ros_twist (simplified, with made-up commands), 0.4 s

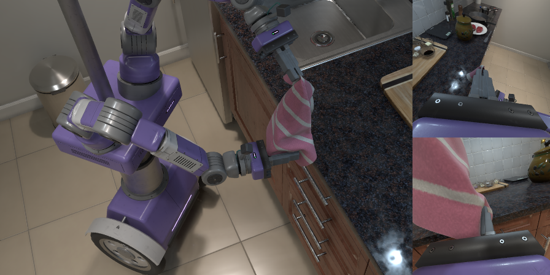R 646 -67 972, 82 57 -2, 57 -82 -1, 6. L 627 -17 1222, 72 -48 -51, -55 -83 0, 2. Camera 893 -851 2148, -33 51 -79, 90 42 -11

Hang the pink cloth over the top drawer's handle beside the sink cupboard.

right_twist: {linear: {x: 0.008, y: 0.013, z: -0.107}, angular: {x: 0.32, y: -0.43, z: 0.17}}
right_gripper: {position: 0.001}
left_twist: {linear: {x: 0.124, y: 0.088, z: -0.182}, angular: {x: 0.02, y: 0.03, z: 0.08}}
left_gripper: {position: 0.005}
